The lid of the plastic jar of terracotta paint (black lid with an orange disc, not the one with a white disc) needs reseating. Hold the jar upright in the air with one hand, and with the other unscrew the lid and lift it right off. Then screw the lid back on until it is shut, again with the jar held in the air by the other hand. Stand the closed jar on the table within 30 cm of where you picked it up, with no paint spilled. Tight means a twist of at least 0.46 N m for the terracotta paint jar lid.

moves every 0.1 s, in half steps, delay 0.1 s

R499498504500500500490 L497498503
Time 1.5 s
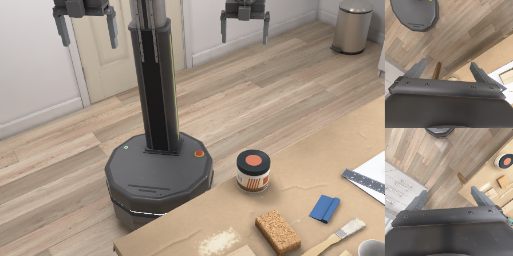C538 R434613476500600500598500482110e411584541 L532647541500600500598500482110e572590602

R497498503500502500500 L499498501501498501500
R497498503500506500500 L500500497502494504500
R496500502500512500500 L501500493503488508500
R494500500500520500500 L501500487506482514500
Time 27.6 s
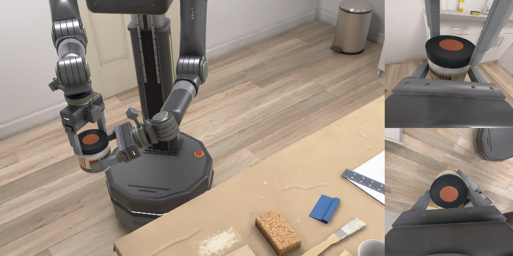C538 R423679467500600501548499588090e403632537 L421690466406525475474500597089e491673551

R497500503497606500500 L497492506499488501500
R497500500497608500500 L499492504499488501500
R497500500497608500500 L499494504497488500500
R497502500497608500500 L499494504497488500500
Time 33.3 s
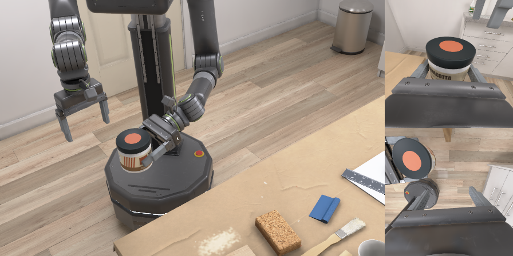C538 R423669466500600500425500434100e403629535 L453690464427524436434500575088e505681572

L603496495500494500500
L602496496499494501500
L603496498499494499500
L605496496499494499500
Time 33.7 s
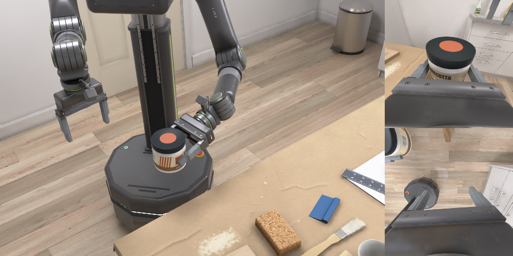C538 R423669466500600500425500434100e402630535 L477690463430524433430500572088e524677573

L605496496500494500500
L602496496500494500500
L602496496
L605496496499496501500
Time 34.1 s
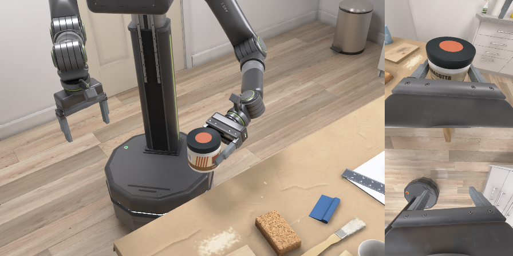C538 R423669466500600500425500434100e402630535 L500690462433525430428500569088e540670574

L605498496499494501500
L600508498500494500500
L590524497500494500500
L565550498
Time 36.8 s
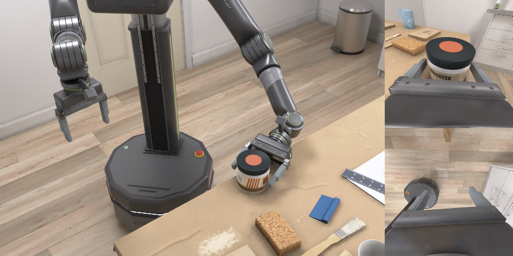C538 R423669466500600500425500434100e402630535 L531709461438524426423500564109e545663565

hold
L503496508
L510496515
L524490530
L537478545
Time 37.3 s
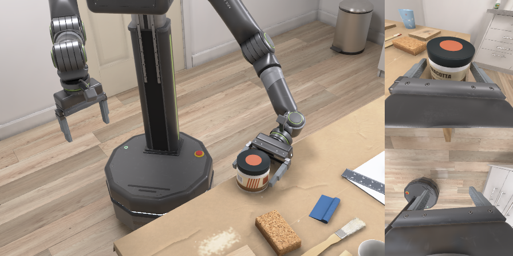C538 R423669466500600500425500434100e402630535 L532709462438524426423500564109e545663566

L544460555
L547446558
L541438552
L533434541
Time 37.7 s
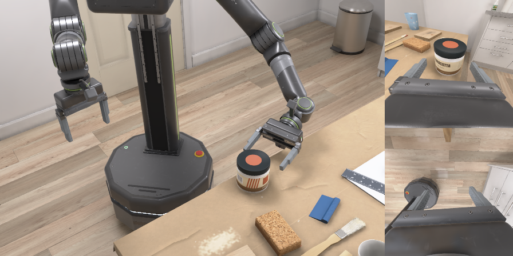C538 R423669466500600500425500434100e402630535 L541702473438524426423500564109e556659579

L522444529
L512464519
L505480510
hold
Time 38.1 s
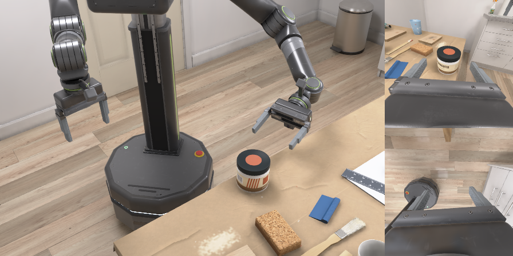C538 R423669466500600500425500434100e402629535 L547691480438524426423500564109e565650588

hold
hold
hold
hold
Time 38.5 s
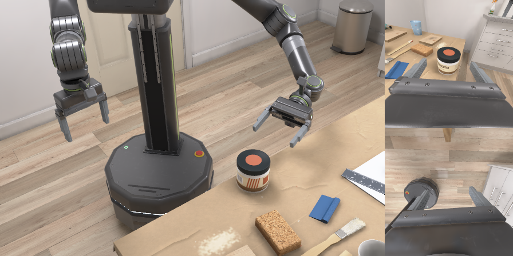C538 R423669466500600500425500434100e402629535 L547690480438524426423500564109e566650588

hold
hold
hold
hold
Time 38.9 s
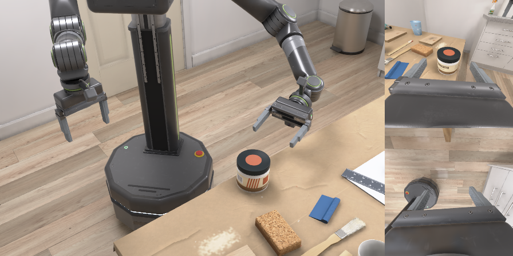C538 R423669466500600500425500434100e402629535 L547690480438524426423500564109e566650588

done
